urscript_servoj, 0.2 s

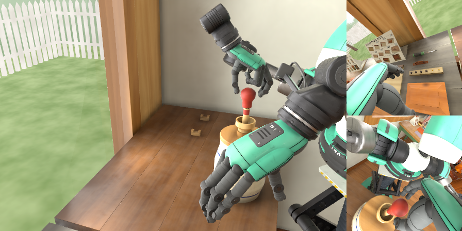R joints 125 43 -75 95 152 -115 -76, 355 -142 346, -1 -1 -100, -90 43 0, 50, tips 15 14 124, 23 79 125, 6 79 125, -10 40 66, -21 40 59. L joints 90 45 -27 100 59 -115 29, 539 280 337, 0 0 -100, -100 0 0, 96, tips 15 12 123, 21 -106 124, 4 -106 125, -12 -107 122, -28 -104 102. Torso joints 175. Base. Camera 710 626 652, -16 -89 -42, -98 18 -1
servoj([2.1740, 0.7572, -1.3162, 1.6506, 2.6577, -2.0153, -1.3348]) # right
rq_move(121) # right
set_thumb([0.015, 0.014, 0.124]) # right
set_index([0.023, 0.079, 0.125]) # right
set_middle([0.006, 0.079, 0.125]) # right
set_ring([-0.010, 0.040, 0.066]) # right
set_little([-0.021, 0.040, 0.059]) # right
servoj([1.5729, 0.7925, -0.4756, 1.7397, 1.0300, -2.0037, 0.5027]) # left
rq_move(0) # left
set_thumb([0.015, 0.012, 0.123]) # left
set_index([0.021, -0.106, 0.124]) # left
set_middle([0.004, -0.106, 0.125]) # left
set_ring([-0.012, -0.107, 0.122]) # left
set_little([-0.028, -0.104, 0.102]) # left
set_torso([0.175])
set_base([0.000, 0.000, 0.0000])

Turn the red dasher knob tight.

servoj([2.1753, 0.7594, -1.3164, 1.6493, 2.6578, -2.0130, -1.3294]) # right
rq_move(171) # right
set_thumb([0.015, 0.025, 0.124]) # right
set_index([0.023, 0.068, 0.125]) # right
set_middle([0.006, 0.068, 0.125]) # right
set_ring([-0.010, 0.040, 0.065]) # right
set_little([-0.021, 0.040, 0.060]) # right
set_base([0.000, 0.000, 0.0004])
